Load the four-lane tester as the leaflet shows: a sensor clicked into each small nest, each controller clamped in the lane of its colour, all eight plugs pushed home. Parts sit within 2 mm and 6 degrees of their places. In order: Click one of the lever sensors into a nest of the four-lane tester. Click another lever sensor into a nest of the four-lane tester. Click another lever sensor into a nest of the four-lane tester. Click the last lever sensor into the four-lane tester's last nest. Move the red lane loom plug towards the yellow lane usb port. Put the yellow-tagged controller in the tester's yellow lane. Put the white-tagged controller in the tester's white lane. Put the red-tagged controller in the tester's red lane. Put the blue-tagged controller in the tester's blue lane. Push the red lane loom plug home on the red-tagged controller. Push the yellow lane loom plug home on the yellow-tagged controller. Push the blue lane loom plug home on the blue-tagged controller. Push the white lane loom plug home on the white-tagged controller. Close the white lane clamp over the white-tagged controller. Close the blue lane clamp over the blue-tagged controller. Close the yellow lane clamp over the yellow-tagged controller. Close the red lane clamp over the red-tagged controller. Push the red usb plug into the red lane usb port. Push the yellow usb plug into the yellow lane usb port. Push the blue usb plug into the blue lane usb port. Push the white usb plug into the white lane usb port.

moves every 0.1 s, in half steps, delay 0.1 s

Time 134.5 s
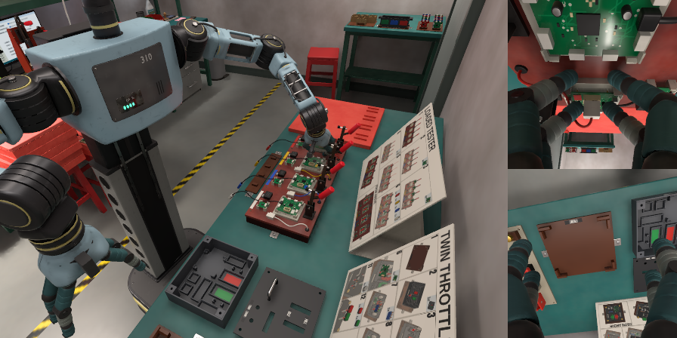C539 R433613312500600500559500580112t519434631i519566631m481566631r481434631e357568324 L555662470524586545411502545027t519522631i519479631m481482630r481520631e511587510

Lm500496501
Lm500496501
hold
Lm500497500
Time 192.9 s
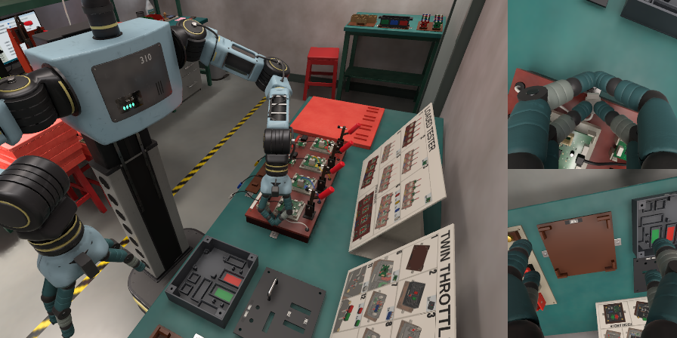C539 R432614312500600500559500580112t519434631i519566631m481566631r481434631e357568324 L509661386495592461401500512000t519506627i519496627m481492631r481509631e512597483

Lt500519504i500478505m500487501r500512501
Lt500514503i500481504m500485501r500514501
Lt500505501i500491502m500491501r500508501
Lt500500501i500498501m500497500r500502500
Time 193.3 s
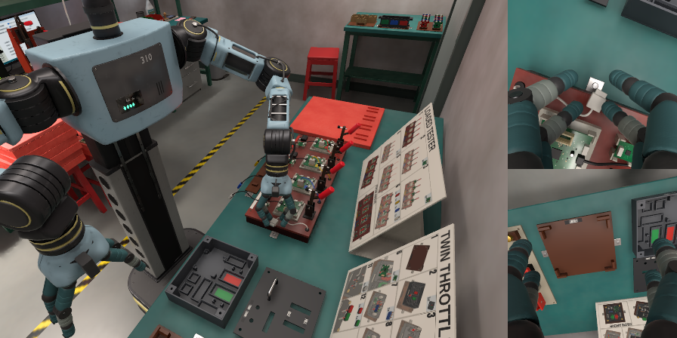C539 R433613312500600500559500580112t519434631i519566631m481566631r481434631e357568324 L509661386495592461401500512031t519524631i519477630m481481631r481520631e512597483

Lt500498500i500501500
Li500502500m500501500
Li500502500
L498500504498502499500t500499500
L498500504495506502500t500499500
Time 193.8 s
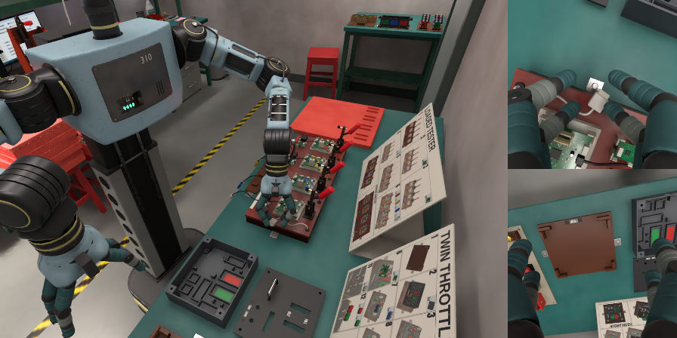C539 R433613312500600500559500580112t519434631i519566631m481566631r481434631e357568324 L509661386495592461401500512029t519523631i519477631m481480631r481520631e512597483

L498498506489512506500t500499500i500501500e502494516
L500498506481518509500t500499500i500501500
L498498510474524511500t500499500i500501500
L498498510471528512500t500499500i500501500
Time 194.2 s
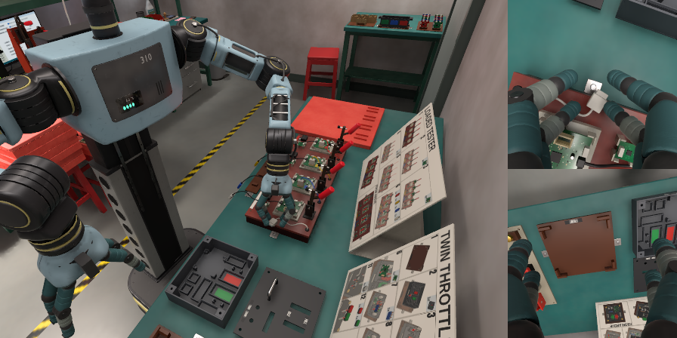C539 R432613312500600500559500580112t519434631i519566631m481566631r481434631e357568324 L509661386491590457401498517027t519521631i519479631m481480631r481520631e513597485

L498498510469530513500t500499500i500501500
L500498511469532513500
L500500511466532514500
L501500509466532514500
